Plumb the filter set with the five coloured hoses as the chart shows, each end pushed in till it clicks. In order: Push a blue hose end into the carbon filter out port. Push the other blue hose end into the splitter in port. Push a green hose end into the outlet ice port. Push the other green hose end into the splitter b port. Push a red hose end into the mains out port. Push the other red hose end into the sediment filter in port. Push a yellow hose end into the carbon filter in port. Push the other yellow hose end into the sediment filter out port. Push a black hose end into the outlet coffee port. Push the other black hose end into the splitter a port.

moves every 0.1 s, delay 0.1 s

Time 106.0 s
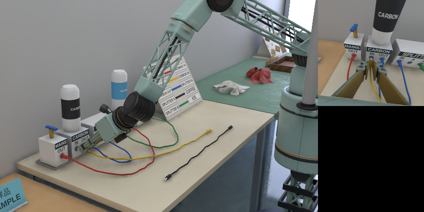C518 R429668625436564542555500584012e546520627

R496500502
R496500503
R496500503
R495500503500500501500
R494500504
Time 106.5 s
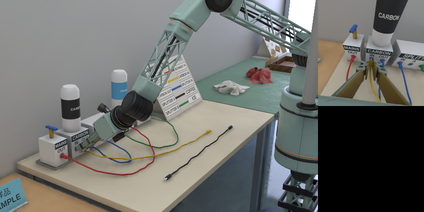C518 R428668626436565542555500584012e545521629

R493500504
R494500504
R493500504
R492500505
R491500506
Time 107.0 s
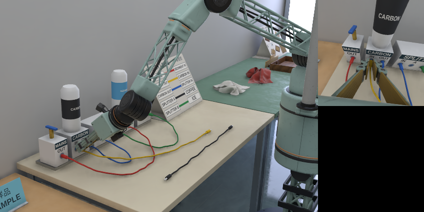C518 R426668626436565542555500584012e544521629

R492500505
R496500502
R498500501
R499500501
R501500500
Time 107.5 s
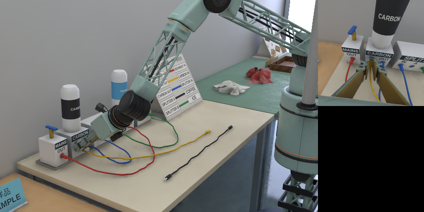C518 R425668627436564542555500584012e544521630

R503500499
hold
R503500499
hold
hold
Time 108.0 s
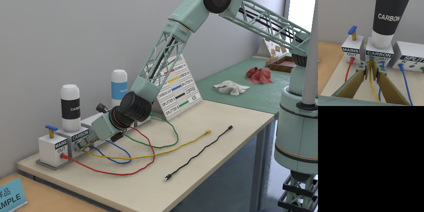C518 R425668627435563542555501584012e544522629

R501499500500500499517
R500499501
hold
hold
R504495497500501500500
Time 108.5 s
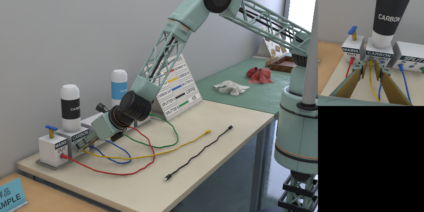C518 R426667627435564542554500584029e544521630

R509489494500502500500
R519483493500505500500
R528481496500508500500
R537481503500512500500
R543486513501516499500
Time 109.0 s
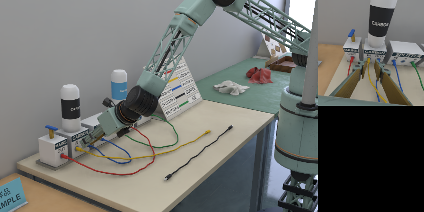C518 R435660625438564546561501579029e549516627

R547493522501519499500
R548498527501519499500
R547500530501519498500
R547500531502520498500
R548500530502520498500
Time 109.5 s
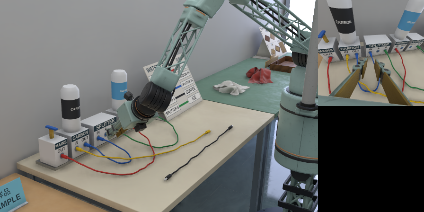C518 R462657639457564563584502555029e555507625

R548501530501520498500
R548501530501520498500
R548500531501520498500
R547500530501520498500
R548500531501520498500
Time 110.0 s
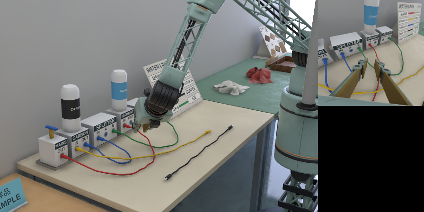C518 R485657654476564573596502529029e557503627

R547501531501520497500
R548500531501520497500
R547500531501520498500
R547500530500520498500
R547500531500519498500
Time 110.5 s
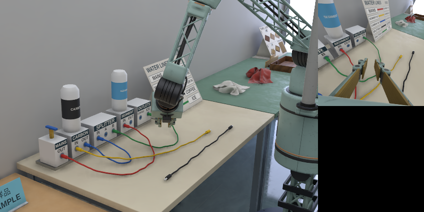C518 R513657671504564576600502494029e556498635

R548500531500519498500
R548501530500520498500
R547504531500520498500
R547508531500520498500
R545512529500519498500
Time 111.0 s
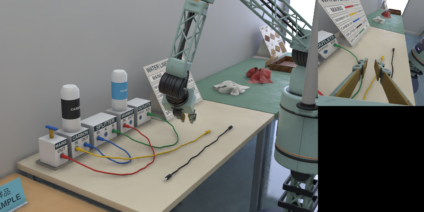C518 R538659688528565571593502462029e552494647

R539514525500517498500
R533515521500515498500
R525512516500512499500
R517509512500509499500
R510504507500506499500
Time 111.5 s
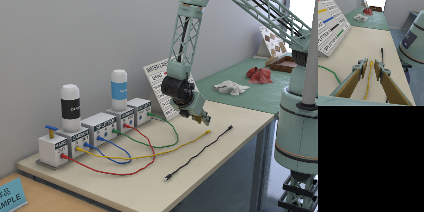C518 R553665698543564564582501443029e546497655

R504503504
R502501501
hold
hold
hold
R501505502
